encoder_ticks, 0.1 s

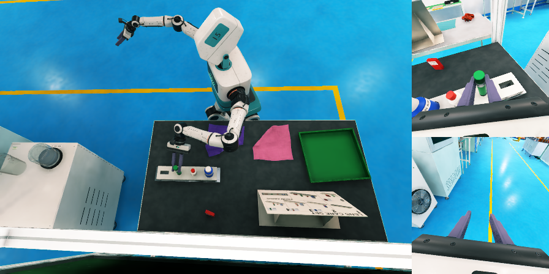R joints 112 55 -118 40 -76 41 1, 702 -663 185, 75 -26 -61, -32 -95 0, 55. L joints 122 57 -125 109 -126 93 108, 536 467 125, 41 67 -62, 85 -52 0, 26. Torso joints 235. Base. Camera 383 887 1375, -6 -41 -91, -95 31 -8
3319,2677,707,2499,1188,2516,2059,55,3436,2694,622,3292,617,3106,3282,26,235,0,0,2048

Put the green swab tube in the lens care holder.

3319,2677,707,2500,1187,2516,2059,55,3417,2694,618,3293,603,3097,3298,23,235,0,0,2048
